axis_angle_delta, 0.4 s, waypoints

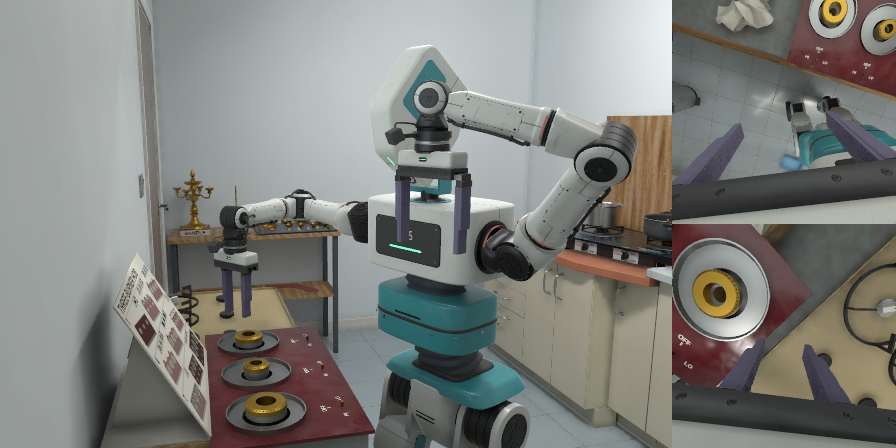R 331 -458 123, 0 0 -100, 21 -98 0, 59. L 286 200 415, 0 1 -100, 0 -100 -1, 128. Base. Camera 1086 923 638, -61 -77 -18, -78 62 -1

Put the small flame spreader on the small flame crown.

right position: -3.5 -11.2 -6.8; rotation: -0.98 -0.14 -0.14 0.3
left position: 0.0 0.0 0.0
base: 0.0 0.0 0.0
